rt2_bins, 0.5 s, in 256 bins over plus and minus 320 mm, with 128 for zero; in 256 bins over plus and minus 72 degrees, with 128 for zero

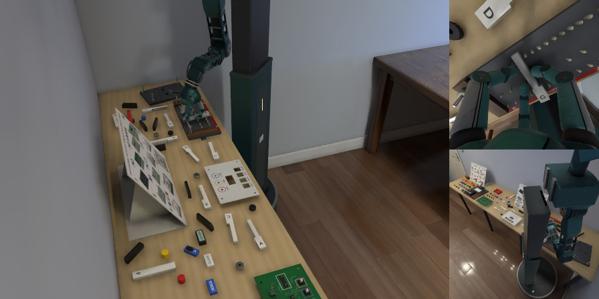R 91 200 43, 5 -9 -99, -27 -96 7, 31, tips 0 -24 153, 20 12 152, -21 12 153. Base. Camera -791 1507 954, 39 -72 -58, -89 -46 -3

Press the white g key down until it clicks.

0 128 128 131 128 128 128 203 128 128 128 128 128 128 128 128 128 128 128 128
